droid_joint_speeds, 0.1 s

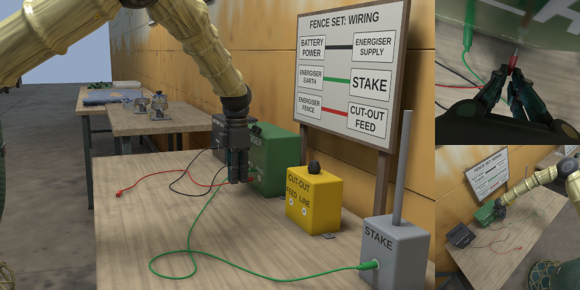R joints 126 23 36 95 -55 -55 50, 805 -148 883, 4 0 -100, -10 -100 0, 12. Torso joints 554. Base. Camera 337 -1139 1235, 37 90 -23, 93 -38 0

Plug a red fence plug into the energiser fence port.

[-0.02, 0.00, 0.00, -0.06, 0.02, -0.02, -0.05, 0.94, 0.000, 0.000, 0.000, 0.00]
